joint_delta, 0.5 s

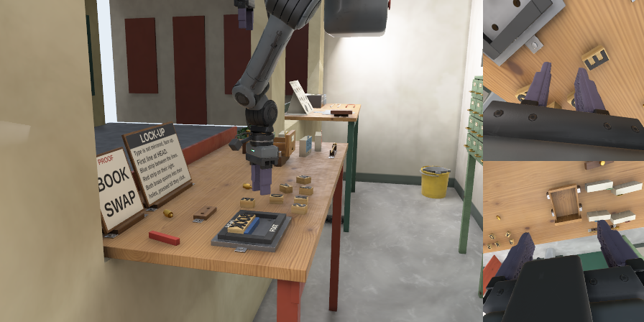R joints -30 139 42 111 -73 38 147, 446 -294 550, 0 0 -100, 0 -100 0, 94. L joints 24 73 -80 114 -43 -35 -23, 217 357 65, 0 0 -100, 68 -73 0, 36. Torso joints 730. Base. Camera -73 1505 395, 28 -94 -21, -96 -29 -1

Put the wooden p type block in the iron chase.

L503336440554413320318500 B500500500
